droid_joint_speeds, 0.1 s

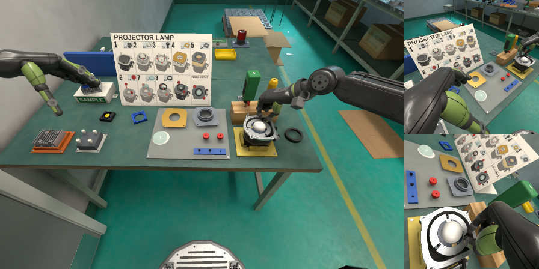R joints 89 56 -98 92 101 -44 -16, 541 -230 102, -1 4 -100, 70 72 2, 0, tips 15 36 124, 16 57 125, 6 44 73, -10 40 64, -22 40 58. L joints 54 71 -26 100 111 -79 17, 440 292 287, -21 -54 -82, -93 36 1, 96, tips 15 12 123, 21 -106 124, 4 -106 125, -13 -107 122, -28 -104 102. Torso joints 398. Base. Head -1 51. Camera 99 -1 554, 63 -1 -78, -2 -100 0

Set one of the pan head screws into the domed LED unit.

[-0.03, -0.02, 0.00, -0.01, -0.01, 0.03, 0.00, 1.00, 0.000, 0.000, 0.000, 0.000, 0.000, 0.000, 0.000, 0.000, 0.000, 0.000, 0.000, 0.000, 0.000, 0.000, 0.000, 0.00, 0.00, 0.00, 0.00, 0.00, 0.00, 0.00, 0.00, 0.000, 0.000, 0.000, 0.000, 0.000, 0.000, 0.000, 0.000, 0.000, 0.000, 0.000, 0.000, 0.000, 0.000, 0.000, 0.000, 0.000, 0.000, 0.00, 0.00, 0.00]
